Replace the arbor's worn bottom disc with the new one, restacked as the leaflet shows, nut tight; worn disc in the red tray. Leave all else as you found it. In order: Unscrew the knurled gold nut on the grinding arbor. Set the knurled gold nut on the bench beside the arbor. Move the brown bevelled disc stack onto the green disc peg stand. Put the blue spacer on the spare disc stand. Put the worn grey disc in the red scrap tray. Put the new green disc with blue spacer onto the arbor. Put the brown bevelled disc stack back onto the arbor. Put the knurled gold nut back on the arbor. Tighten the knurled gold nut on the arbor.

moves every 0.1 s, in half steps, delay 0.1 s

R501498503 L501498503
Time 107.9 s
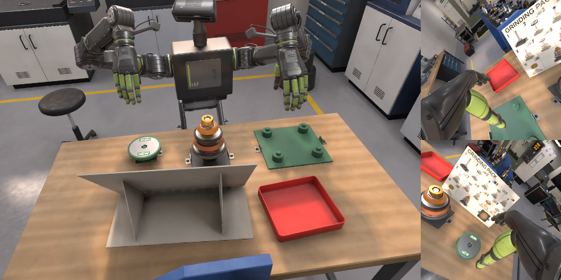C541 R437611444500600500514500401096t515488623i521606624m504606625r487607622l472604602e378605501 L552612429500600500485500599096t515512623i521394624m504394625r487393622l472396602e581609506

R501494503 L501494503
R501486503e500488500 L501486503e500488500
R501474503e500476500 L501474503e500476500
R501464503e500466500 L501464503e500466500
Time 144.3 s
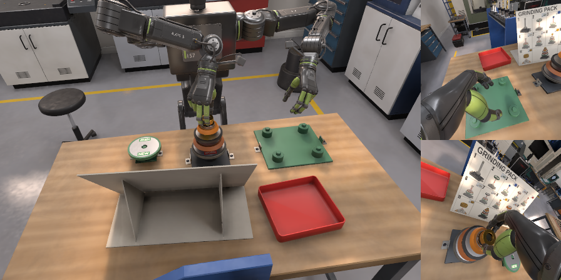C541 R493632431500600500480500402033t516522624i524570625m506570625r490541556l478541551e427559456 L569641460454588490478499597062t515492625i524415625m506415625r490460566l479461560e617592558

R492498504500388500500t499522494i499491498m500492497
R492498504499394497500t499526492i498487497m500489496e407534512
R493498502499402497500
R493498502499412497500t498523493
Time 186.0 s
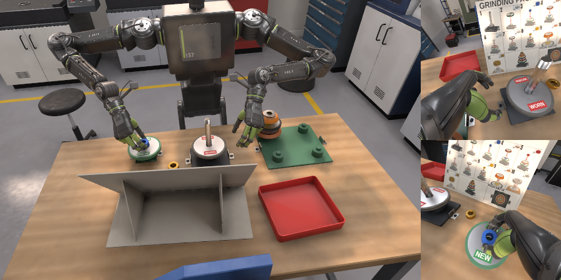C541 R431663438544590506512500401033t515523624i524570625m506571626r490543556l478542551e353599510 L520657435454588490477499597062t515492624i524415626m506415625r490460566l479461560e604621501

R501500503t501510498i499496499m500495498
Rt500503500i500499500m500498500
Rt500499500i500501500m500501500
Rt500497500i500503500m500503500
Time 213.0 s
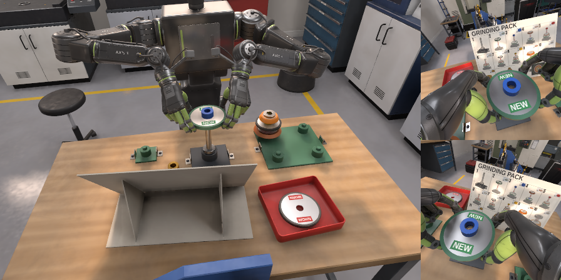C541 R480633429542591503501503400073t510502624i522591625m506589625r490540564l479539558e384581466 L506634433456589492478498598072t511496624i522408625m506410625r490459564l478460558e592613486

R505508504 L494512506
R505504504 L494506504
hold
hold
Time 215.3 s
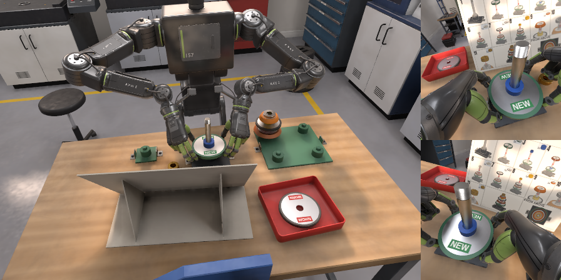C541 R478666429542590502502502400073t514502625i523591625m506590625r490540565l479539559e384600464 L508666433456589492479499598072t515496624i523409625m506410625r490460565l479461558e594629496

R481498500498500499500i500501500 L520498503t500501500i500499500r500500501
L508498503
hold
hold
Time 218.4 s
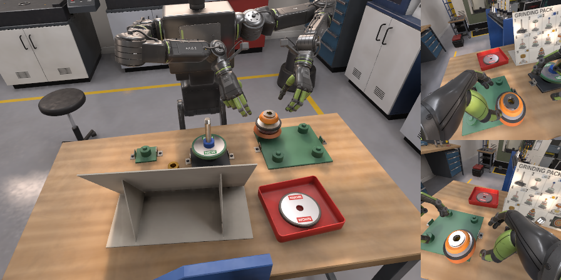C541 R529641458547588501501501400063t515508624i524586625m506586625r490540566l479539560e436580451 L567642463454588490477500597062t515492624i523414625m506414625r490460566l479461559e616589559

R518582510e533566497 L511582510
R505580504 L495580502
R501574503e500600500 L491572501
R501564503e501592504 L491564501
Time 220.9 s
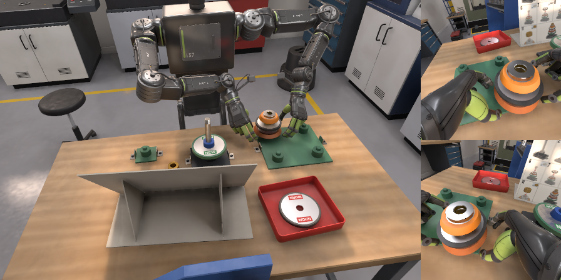C541 R536672460547588501501500400063t515508624i524586625m506586625r490540566l479539560e445613453 L566673464454588490478500597062t515492624i523414625m506414625r490460566l479461559e617595552

R521494505e518522510 L473494497
R511478504e508518507 L483478500
R505460504e498518506 L489460502499500502500i501502500
R499442502t504502501i501498500e492518504 L487442502t503500500
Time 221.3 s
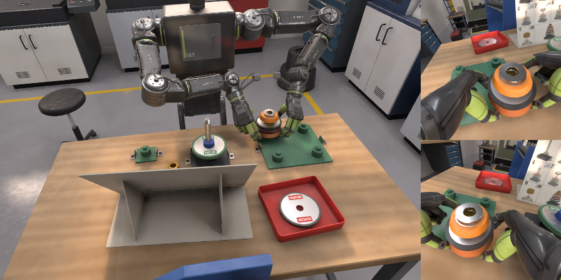C541 R540670460547588501500501400064t512507624i523587625m506586625r490540566l479539560e448618455 L563671463455589490477499597064t512492624i522413625m506414625r490460566l479461559e618597550

R494430498i502498500e492504499 L484430499i502503500
R484426492t505502501 L473428493t505499501i502504500
R473424486t504502500i501499500m500499500r500501499l500500499 L463426485
R462428481 L452428481t506498501i502504500
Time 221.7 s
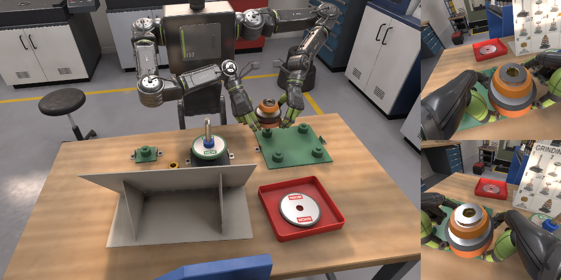C541 R537657459547588501500501400065t512507625i523586625m506586625r490540566l479539560e445619454 L560658462454588489476499597064t512493624i523413625m506414625r490460566l479461559e617594553

R455432478r500500499 L445432477t505499500i502503500m500501500
R453434477r500500499l501500499e454458486 L443434476t503499500i501502500r500500499
R453434477 L442434478i500501500l500500499
R453434477 L442434478r500500498
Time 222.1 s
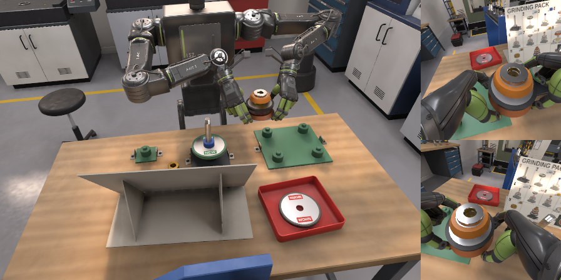C541 R527644454547588501500501400064t511507624i523587625m506585625r490540565l479539559e435612451 L551645457454588490476499597064t513493624i523413625m506415626r490460566l479461559e618598545

R451436477 L443438476
R447440475 L440442473e487512411
R443448474 L436448471500502500500
R440454471 L430454469
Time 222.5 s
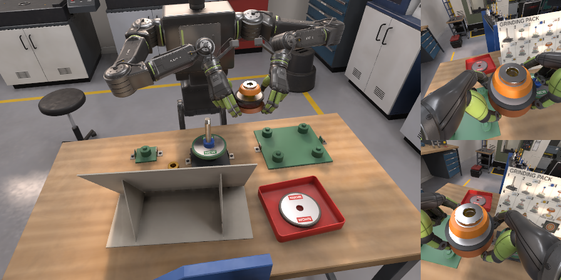C541 R516633448547588501500501400064t511507624i523587625m506585625r490540565l479539558e423605450 L539633451454588490477499597064t512493624i522413625m506415626r491460564l479460558e617602529

R436460469e428478511 L426462468
R433470468e426484517 L426470468
R431476468e424488522 L425478467
R431486468 L423486467
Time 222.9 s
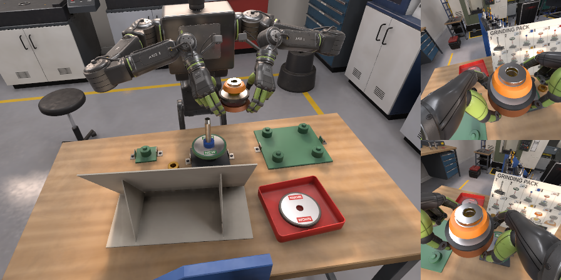C541 R502627441547588501500501400064t511507624i523587625m506585625r490540565l479539558e408601453 L525627444454588490477499597064t512493624i522412625m506415626r491460564l479461558e610603508

R433488468 L423490465
R436496469 L428496469
R442496471 L434496471
R456504480 L448504478
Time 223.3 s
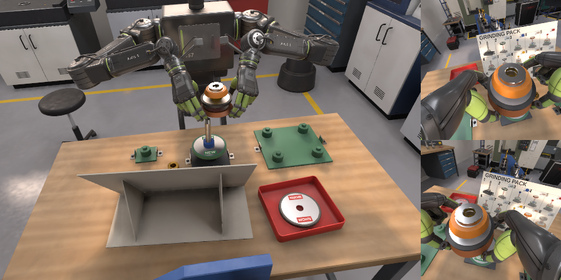C541 R488626433547588501500501400064t511507624i523587625m506585625r490540565l479539558e392602459 L511626436454588490477499597064t512493624i522412625m506415626r491460564l479461558e599604491

R472514488 L464514488
R487518495 L479520495
R496520499 L488520498
R503512503 L493512502
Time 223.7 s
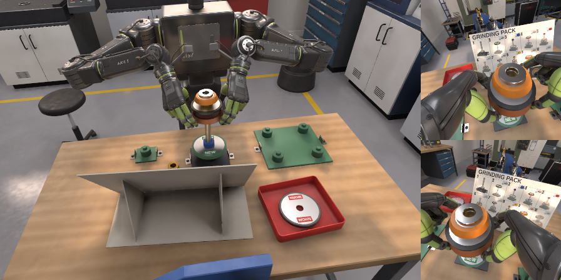C541 R482630430547588501500501400064t511507624i523587625m506585625r490540565l479539558e384604464 L504630433454588490477499597064t512493624i522412625m506415626r491460564l479461558e592607485

hold
hold
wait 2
R505498504 L497498503
R505502504 L497504503
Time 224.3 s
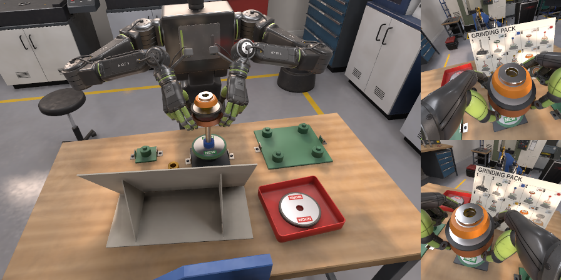C541 R481632430547588501500501400064t511507624i523587625m506585625r490540565l479539558e384605465 L504632433454588490477499597064t512493624i522412625m506415626r491460564l479461558e592608485

R505504504 L497506503e500498500
R505506504 L497506503
R505506504 L497506503
R504506506 L497508503
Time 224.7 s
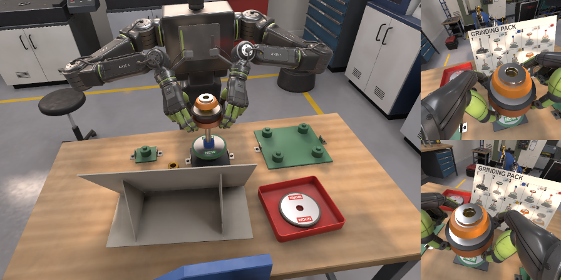C541 R482634430547588501500501400064t511507624i523587625m506585625r490540565l479539558e384607465 L504634433454588490477499597065t512493624i522412625m506415626r491460564l479461558e592608485

hold
R505498504
hold
hold
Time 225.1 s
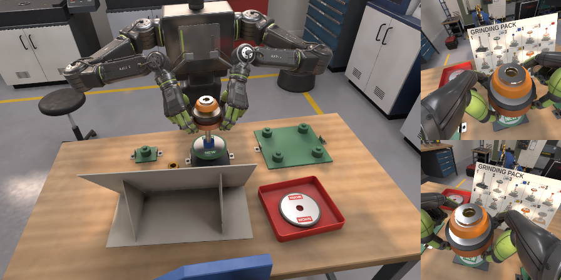C541 R482635430547588501500501400064t511507624i523587625m506585625r490540565l479539558e384608465 L505636433454588490477499597065t512493624i522412625m506415626r491460564l479461558e592609486

hold
R504506506e500500500 L497508503
R502520505e499504502 L497522503
R502526505 L497528503
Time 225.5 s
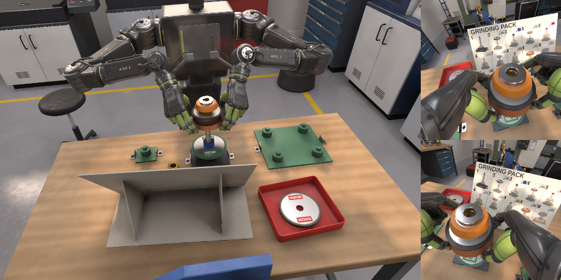C541 R482636430547588501500501400064t511507624i523587625m506585625r490540565l479539558e384608465 L505637433454588490477499597065t512493624i522412625m506415626r491460564l479461558e593610486

R504526506 L497526503
R504526506 L497526503
R504526506 L497528503
R502526505 L496528505
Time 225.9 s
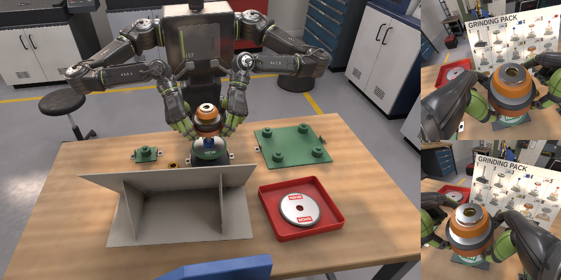C541 R482643430547588501500501400064t512507624i523588625m506585625r490540565l479539558e383611466 L505644433454588490477499597065t512493624i522412625m506415626r491460564l479461558e593614487

R502526505 L496526505
R504526506 L497526503
R504526506 L497526503
R504522506 L498524506
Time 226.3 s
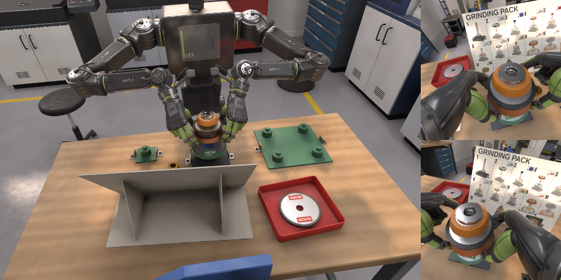C541 R482650430547588501500501400064t512507624i523588625m506585625r490540565l479539558e383614467 L505651433454588490477499597065t512493624i522412625m506415626r491460564l479461558e593618488

R504520506 L496520505
R504518506 L497518503e499506502
R501516504t503501500i501498500 L499516504e501502503
R490508503t501500500i500499500 L509508505t503500500i501502500m500499500
